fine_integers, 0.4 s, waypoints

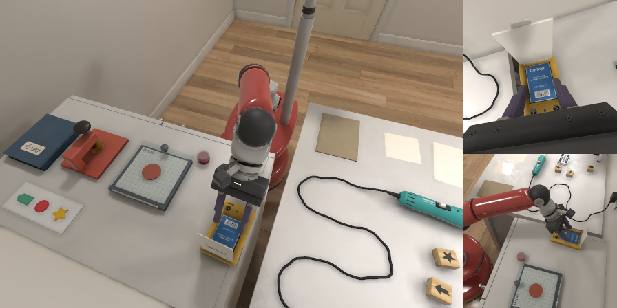R 705 155 852, 61 -3 -79, -5 -100 0, 50. Camera 891 242 1398, -54 -22 -81, -36 93 -2
70546,15533,85159,29572,-661,10096,5026

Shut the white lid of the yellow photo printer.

74325,15330,93233,26770,-733,15908,5026
